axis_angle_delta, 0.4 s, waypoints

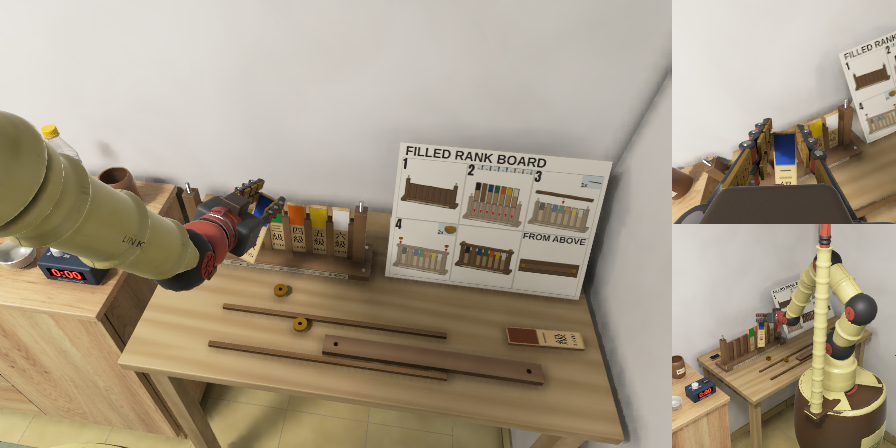R 614 -95 1038, 90 -13 -41, -25 -94 -25, 37. Base. Camera 21 -310 1605, 69 10 -72, 15 -99 0

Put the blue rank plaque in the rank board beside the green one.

position: 0.8 5.7 3.6; rotation: -0.56 -0.73 0.39 28.4; gripper: 2.6
base: 0.0 0.0 0.0
